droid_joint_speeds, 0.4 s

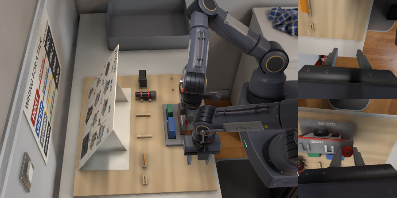R joints 5 56 58 102 -62 77 -111, 402 7 139, 0 -1 -100, -16 99 -1, 29. L joints -3 14 6 110 -24 61 -68, 399 207 199, 0 0 -100, -100 0 0, 50. Torso joints 513. Base. Camera 596 826 1263, -3 -64 -77, -100 5 0

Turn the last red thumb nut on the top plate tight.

[-0.06, -0.05, -0.10, 0.00, 0.06, -0.07, 0.51, 0.99, 0.00, 0.00, 0.00, 0.00, 0.00, 0.00, 0.00, 0.54, 0.000, 0.000, 0.000, 0.000]
